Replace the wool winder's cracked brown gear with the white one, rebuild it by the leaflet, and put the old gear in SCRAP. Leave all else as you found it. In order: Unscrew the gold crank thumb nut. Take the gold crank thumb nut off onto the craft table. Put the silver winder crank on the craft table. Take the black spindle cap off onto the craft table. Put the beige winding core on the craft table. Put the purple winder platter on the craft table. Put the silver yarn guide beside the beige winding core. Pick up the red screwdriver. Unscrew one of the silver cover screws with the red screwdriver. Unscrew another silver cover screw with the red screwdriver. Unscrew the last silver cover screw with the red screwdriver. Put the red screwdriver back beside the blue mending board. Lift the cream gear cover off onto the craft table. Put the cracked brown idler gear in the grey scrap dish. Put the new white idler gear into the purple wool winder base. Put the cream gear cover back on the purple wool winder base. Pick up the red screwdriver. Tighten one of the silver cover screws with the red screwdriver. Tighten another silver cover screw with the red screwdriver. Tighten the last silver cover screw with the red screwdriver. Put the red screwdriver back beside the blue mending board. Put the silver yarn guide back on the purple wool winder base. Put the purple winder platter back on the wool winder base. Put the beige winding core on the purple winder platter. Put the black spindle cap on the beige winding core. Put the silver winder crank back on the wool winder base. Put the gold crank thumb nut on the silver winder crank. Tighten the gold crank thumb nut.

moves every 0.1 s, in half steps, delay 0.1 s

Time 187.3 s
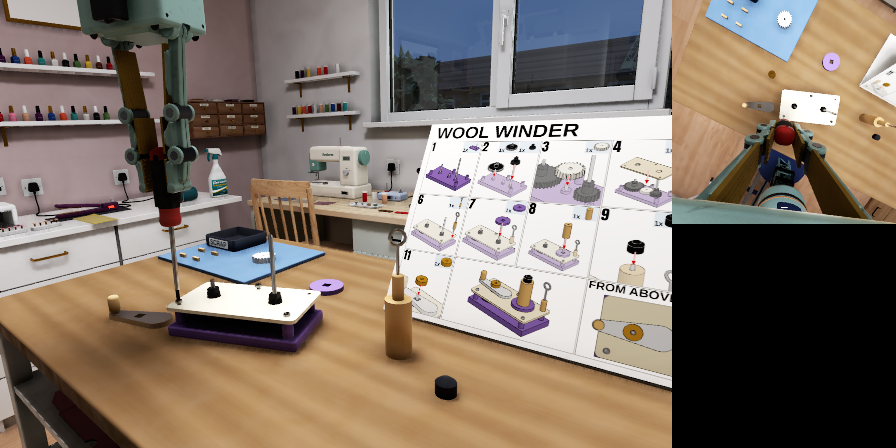C512 R444512388500600500593500464031e429335316

R498504500500448500500
R498504500500422500500
R498504500500414500500
R498504498500416500500
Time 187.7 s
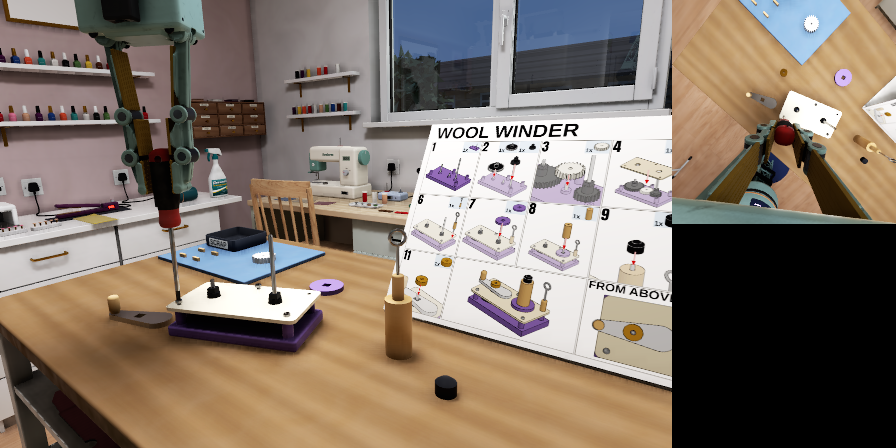C512 R444512388500600500600500502031e429335316

R498504500500416500500
R498504498500416500500
R498504498500416500500
R498504498500416498500
